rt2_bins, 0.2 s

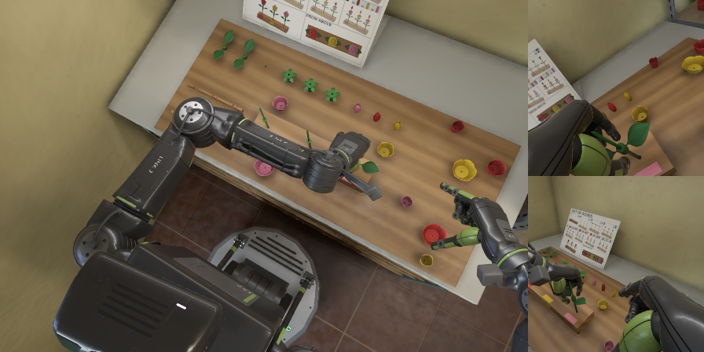R 419 -318 277, -9 53 -84, 95 30 8, 72, tips 15 -12 123, 16 105 124, 6 44 74, -10 40 66, -22 39 60. L 483 -124 134, 0 -13 -99, -100 4 -1, 13, tips 15 -27 125, 15 -66 125, 6 -44 71, -10 -41 65, -21 -40 59. Base. Camera 231 -142 1017, 12 22 -97, 49 -86 -14

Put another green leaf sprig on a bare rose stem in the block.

0 128 128 128 128 128 128 64 128 128 128 128 128 128 128 128 128 128 128 128 128 128 128 128 128 129 128 128 128 220 128 128 128 128 128 128 128 128 128 128 128 128 128 129 129 128 128 128
